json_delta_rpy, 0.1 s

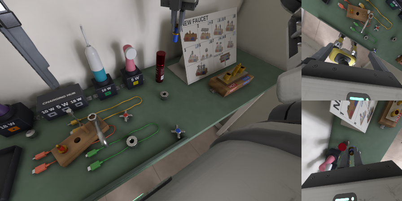R 493 -381 280, 10 -16 -98, -85 -53 0, 13. L 260 69 358, 0 0 -100, 34 -94 0, 110. Base. Head -30 50. Camera 106 -40 463, 55 -32 -77, -51 -86 0

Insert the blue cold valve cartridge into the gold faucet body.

{"right": {"position": {"x": -8.5, "y": -21.7, "z": -3.6}, "rotation": {"roll": 0.0, "pitch": 0.0, "yaw": 1.1}, "grip": 0.00}}
